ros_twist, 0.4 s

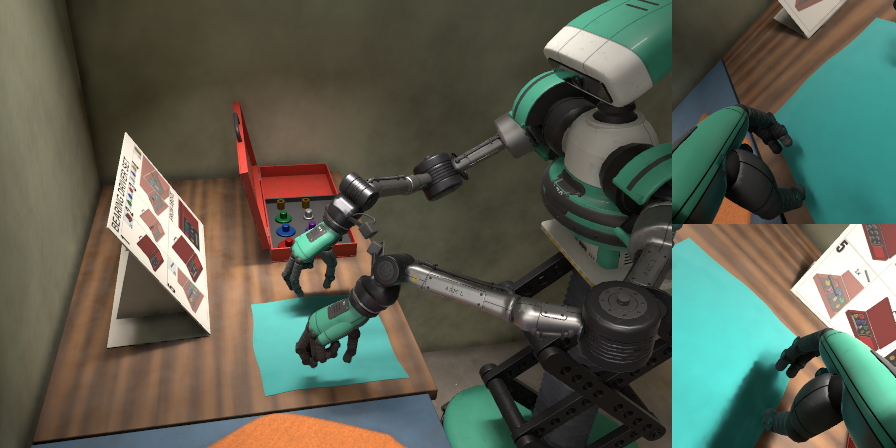R 619 -25 50, -3 -1 -100, 99 17 -3, 44, tips 15 17 125, 24 76 125, 6 76 125, -10 40 66, -21 39 59. L 616 189 52, -3 0 -100, -99 10 3, 44, tips 15 -17 124, 24 -76 125, 6 -76 125, -10 -40 66, -21 -39 60. Base. Camera 758 988 810, -15 -84 -51, -99 16 3

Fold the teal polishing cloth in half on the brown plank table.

right_twist: {linear: {x: -0.005, y: -0.003, z: -0.080}, angular: {x: 0.02, y: -0.01, z: 0.00}}
right_gripper: {position: 0.044}
right_thumb: {thumb_x: 0.000, thumb_y: 0.000, thumb_z: 0.000}
right_index: {index_x: 0.000, index_y: 0.000, index_z: 0.000}
right_middle: {middle_x: 0.000, middle_y: 0.000, middle_z: 0.000}
right_ring: {ring_x: 0.000, ring_y: 0.000, ring_z: 0.000}
right_little: {little_x: 0.000, little_y: 0.000, little_z: 0.000}
left_twist: {linear: {x: -0.006, y: -0.007, z: -0.080}, angular: {x: 0.00, y: 0.00, z: 0.00}}
left_gripper: {position: 0.044}
left_thumb: {thumb_x: 0.000, thumb_y: 0.000, thumb_z: 0.000}
left_index: {index_x: 0.000, index_y: 0.000, index_z: 0.000}
left_middle: {middle_x: 0.000, middle_y: 0.000, middle_z: 0.000}
left_ring: {ring_x: 0.000, ring_y: 0.000, ring_z: 0.000}
left_little: {little_x: 0.000, little_y: 0.000, little_z: 0.000}
cmd_vel: {linear: {x: 0.000, y: 0.000}, angular: {z: 0.000}}
